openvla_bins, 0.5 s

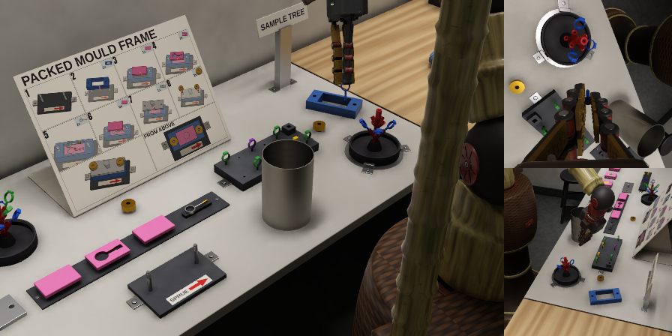R 200 -197 1540, 4 98 18, 22 17 -96, 7. Camera 1739, -1 -81 -59

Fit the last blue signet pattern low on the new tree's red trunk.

184 134 174 93 167 142 0
